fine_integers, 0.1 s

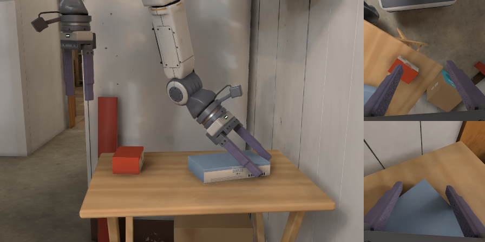R 813 -293 667, 36 -66 -66, -91 -40 -9, 80. L 541 22 816, 0 0 -100, 0 100 0, 80. Camera 86 -837 962, 65 73 -22, 74 -67 0
81325,-29284,66650,21141,-14433,10305,8000,54095,2173,81627,-1,-31410,-3,8000

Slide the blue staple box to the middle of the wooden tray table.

77561,-26913,66538,21139,-14406,10204,8000,54098,2172,81629,-1,-31414,0,8000
